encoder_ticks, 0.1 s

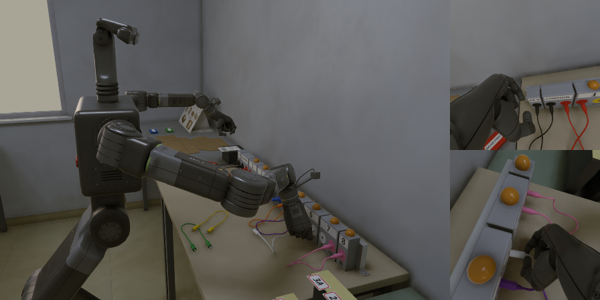R joints 72 31 -86 78 52 -85 158, 582 -215 34, 39 30 -87, -12 -92 -37, 0, tips 13 40 105, 19 54 108, 6 45 63, -11 43 56, -22 41 51. L joints 86 74 -86 81 85 -48 35, 549 481 195, 11 -30 -95, -94 -34 0, 12, tips 17 -28 107, 18 -66 107, 6 -44 74, -10 -40 66, -21 -39 60. Torso joints 313. Base. Camera -9 -1104 652, 31 90 -30, 95 -32 1
2863,2406,1065,2931,2638,1084,3844,0,13,40,105,19,54,108,6,45,63,-11,43,56,-22,41,51,3027,2894,1066,2975,3015,1506,2445,12,17,-28,107,18,-66,107,6,-44,74,-10,-40,66,-21,-39,60,313,0,0,2048

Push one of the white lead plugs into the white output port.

2870,2389,1069,2903,2638,1093,3828,0,20,56,94,23,35,95,6,45,63,-11,43,56,-21,41,52,3027,2892,1065,2971,3016,1506,2443,12,18,-28,107,18,-66,107,6,-44,74,-10,-40,66,-21,-39,60,313,0,0,2048
